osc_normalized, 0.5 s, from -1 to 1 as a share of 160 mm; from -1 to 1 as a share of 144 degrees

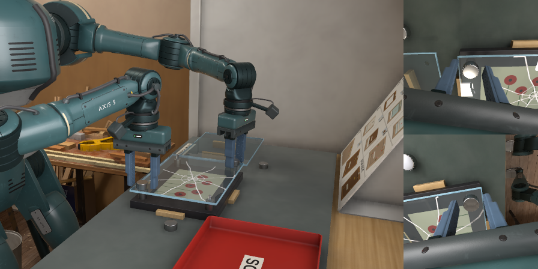R 431 -91 69, -1 1 -100, -100 -6 1, 41. L 581 119 67, -1 1 -100, -25 -97 0, 41. Base. Camera 810 -882 431, -29 91 -28, 95 31 2

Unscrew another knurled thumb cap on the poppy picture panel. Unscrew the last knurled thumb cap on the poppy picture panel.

[0.000, 0.000, 0.000, 0.000, 0.000, 0.000, 0.99, 0.000, 0.000, 0.000, 0.000, 0.000, 0.000, 0.98, 0.000, 0.000, 0.000]
